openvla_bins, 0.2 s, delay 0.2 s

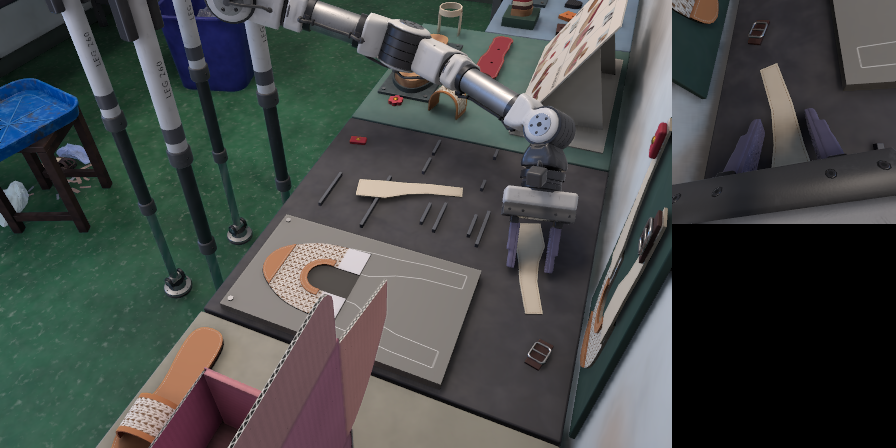R 320 64 903, -14 99 -1, -97 -14 22, 49. Base. Camera 1485, -5 -72 -69

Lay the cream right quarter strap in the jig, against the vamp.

128 128 128 129 128 128 58 128 128 128
